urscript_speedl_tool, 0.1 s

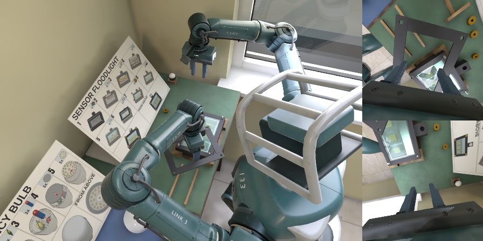R 27 749 740, 0 100 0, -94 0 35, 32. L -9 839 467, 0 100 -1, -35 1 94, 76. Base. Camera 1721, -4 82 57, 100 5 0

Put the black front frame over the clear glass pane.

speedl(in_tool([0.000, 0.000, 0.000, 0.00, 0.00, 0.00]), a=5) # right
rq_move(180) # right
speedl(in_tool([-0.215, 0.149, 0.033, -0.04, -0.04, -2.01]), a=5) # left
rq_move(73) # left
set_base([0.000, 0.000, 0.00])
